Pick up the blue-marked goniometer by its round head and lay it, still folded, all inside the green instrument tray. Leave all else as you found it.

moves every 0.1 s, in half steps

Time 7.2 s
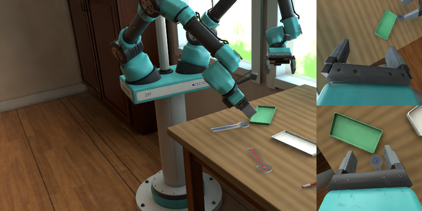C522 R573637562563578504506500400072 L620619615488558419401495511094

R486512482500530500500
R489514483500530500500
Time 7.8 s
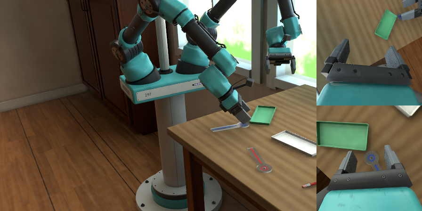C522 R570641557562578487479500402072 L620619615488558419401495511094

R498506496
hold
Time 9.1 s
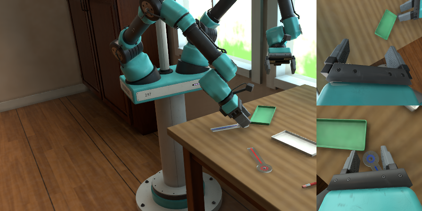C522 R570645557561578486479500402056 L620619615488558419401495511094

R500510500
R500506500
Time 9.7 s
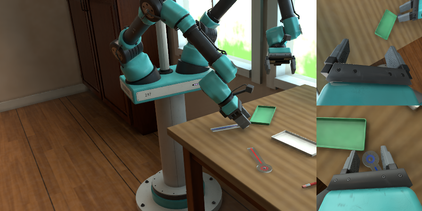C522 R570646557561578486479500402056 L620619615488558419401495511094

hold
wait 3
R500500500500500500477
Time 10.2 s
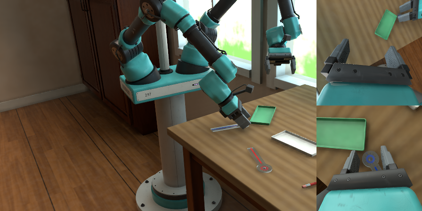C522 R570646557561578486479500402056 L620619615488558419401495511094

hold
hold
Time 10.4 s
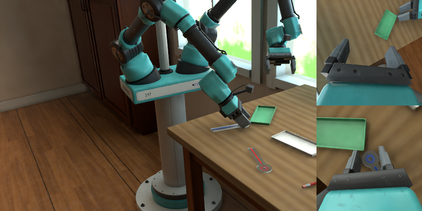C522 R570646557561578486478500402047 L620619615488558419401495511094

hold
hold
hold
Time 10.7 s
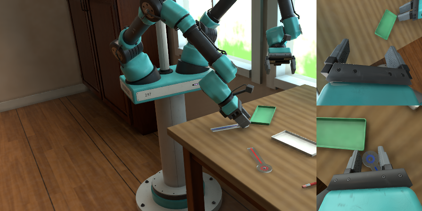C522 R570646557561578486479500402044 L620619615488558419401495511094

R502488504500498500500
R505474507500494500500
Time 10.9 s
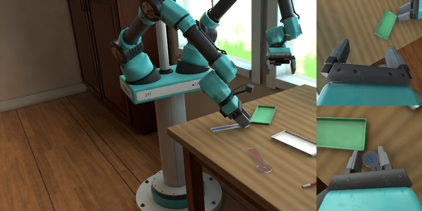C522 R570646558562578487479500402044 L620619615488558419401495511094

R512468513500484500500
R518468518500474500500
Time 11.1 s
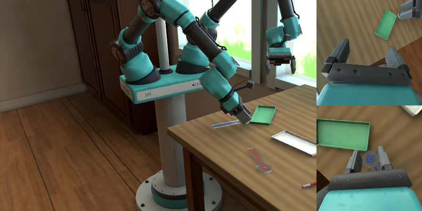C522 R571642559562578490484500401044 L620619615488558419401495511094

R525470529500468500500
R531474535502466499500
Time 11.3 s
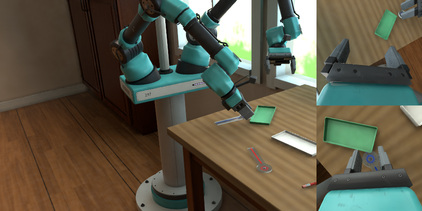C522 R573639561563578495493500400044 L620619615488558419401495511094

R536480539502464499500
R536488541500464500500
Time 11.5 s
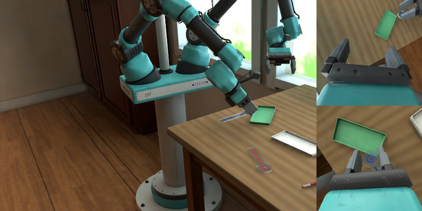C522 R578636566563578506510500400044 L620619615488558419401495511094

R538492541500464500500
R539496542500462500500
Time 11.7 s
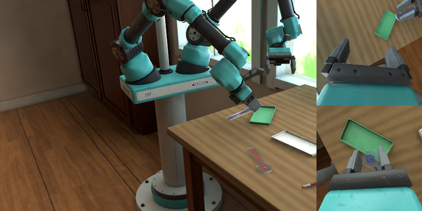C522 R581636569562578512520500402044 L620619615488558419401495511094

R538500541500462500500
R538506541502464499500
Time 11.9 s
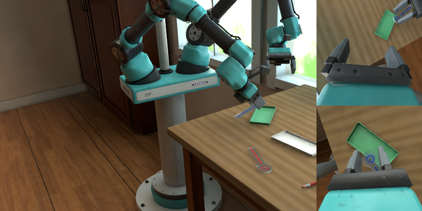C522 R585635574559578521534500406044 L620619615488558419401495511094

R536512539502466499500
R533514538500466500500
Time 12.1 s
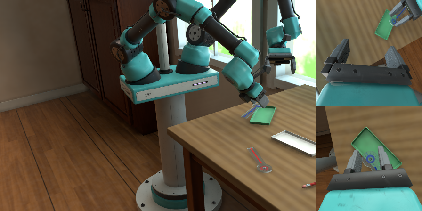C522 R589636578556578529546500411044 L620619615488558419401495511094

R526516533500470500500
R521518526500476500500
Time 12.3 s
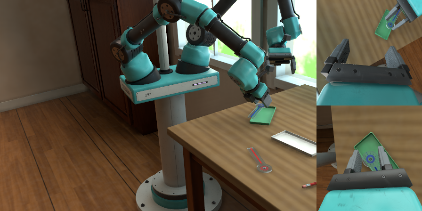C522 R593638583551578537559500419044 L620619615488558419401495511094

R516516517500482500500
R511514511500488500500
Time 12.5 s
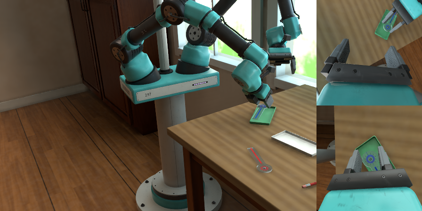C522 R595640585548578541565500424044 L620619615488558419401495511094

R504508505500494500500
hold
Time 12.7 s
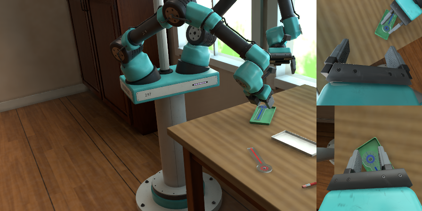C522 R596641586547578542567500425044 L620619615488558419401495511094

hold
hold
R503500501
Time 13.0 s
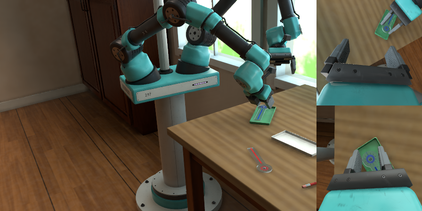C522 R596641586547578542567500425044 L620619615488558419401495511094

R504502505
R507504508
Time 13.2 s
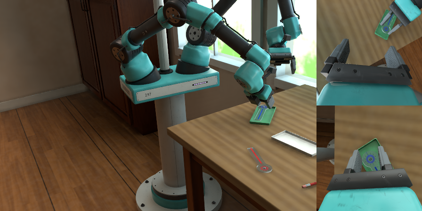C522 R596641587547578542567500425044 L620619615488558419401495511094

R507504508500498500500
R507504506
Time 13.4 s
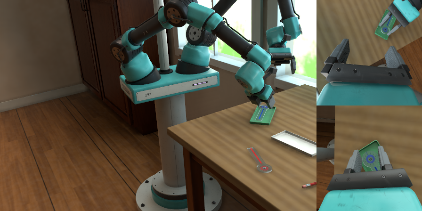C522 R597642587547578542567500426044 L620619615488558419401495511094

R507504506
R507504506
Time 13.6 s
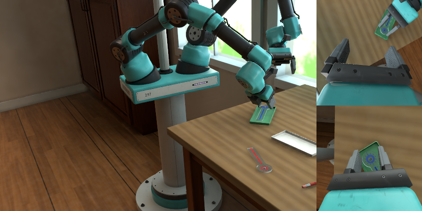C522 R598642588546578542567500426044 L620619615488558419401495511094

R505506507
R504510505
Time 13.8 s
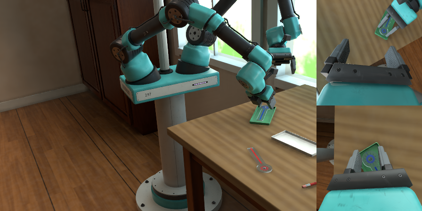C522 R599643589546578542567500426044 L620619615488558419401495511094

R502510504500498500500
R500510500
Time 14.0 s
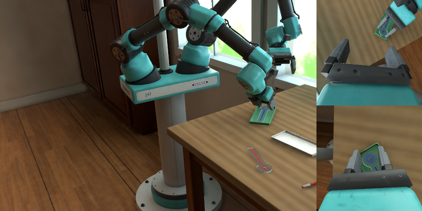C522 R599644589546578543568500426044 L620619615488558419401495511094

R500510500
R500508500
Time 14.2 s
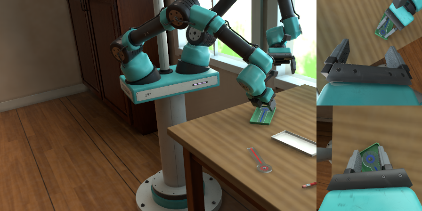C522 R599645589546578543568500427044 L620619615488558419401495511094

R500506500
R500506500
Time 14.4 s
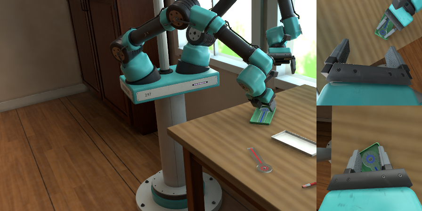C522 R599646589546578543568500427044 L620619615488558419401495511094

R500500500
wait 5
R500500500500500500510
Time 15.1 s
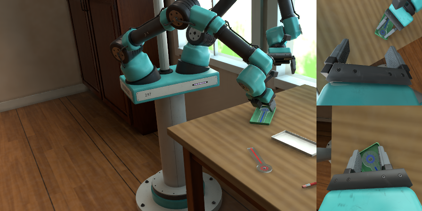C522 R599646589546578543568500427044 L620619615488558419401495511094

R500500500500500500505
hold
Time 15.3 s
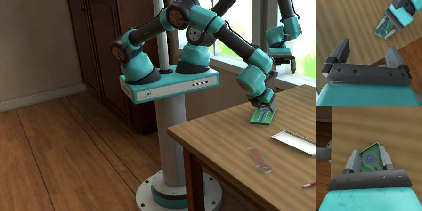C522 R599646589546578543568500427049 L620619615488558419401495511094

hold
hold
R500494500
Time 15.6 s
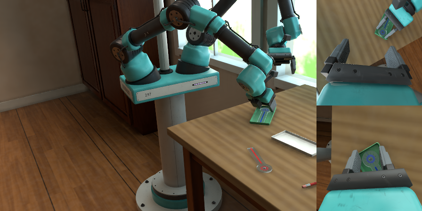C522 R599646589546578543568500427049 L620619615488558419401495511094

R500486500
R500472500
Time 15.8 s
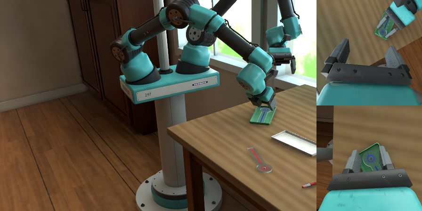C522 R599644589546578543568500427049 L620619615488558419401495511094

R498456501500500500521
R489440500
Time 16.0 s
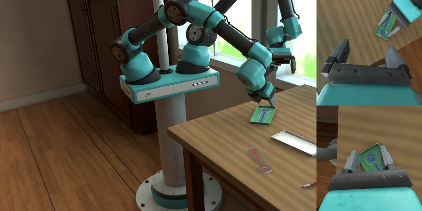C522 R598638589546578543568500427058 L620619615488558419401495511094

R477428503
R463430504
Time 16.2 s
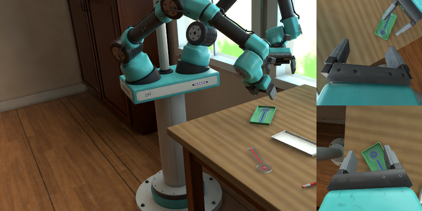C522 R595630590546578543568500427070 L620619615488558419401495511094

R452440504
R448450504
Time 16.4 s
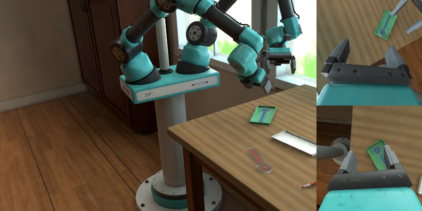C522 R589624590546578542568500426070 L620619615488558419401495511094

R453462506
R461474505
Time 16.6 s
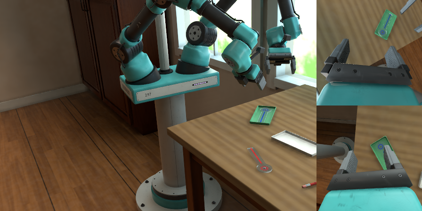C522 R585620591546578542568500426070 L620619615488558419401495511094

R469480504
R482490503
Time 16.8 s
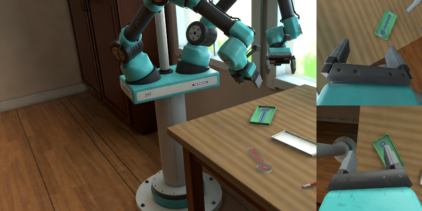C522 R582618591546578543568500426070 L620619615488558419401495511094

hold
hold
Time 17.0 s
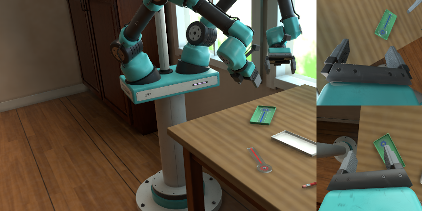C522 R581618591546578543568500427070 L620619615488558419401495511094

R500500500
hold
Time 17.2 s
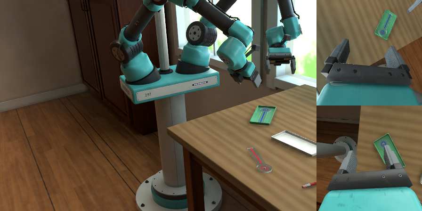C522 R581618591546578543568500427070 L620619615488558419401495511094

hold
hold
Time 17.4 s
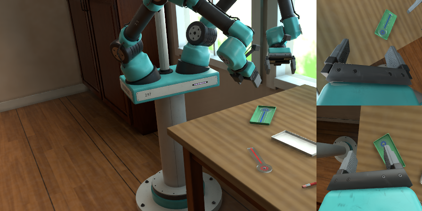C522 R581618591546578543568500427070 L620619615488558419401495511094

hold
hold
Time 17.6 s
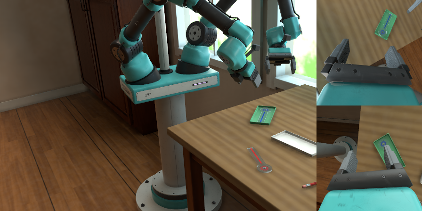C522 R581618591546578543568500427070 L620619615488558419401495511094

done
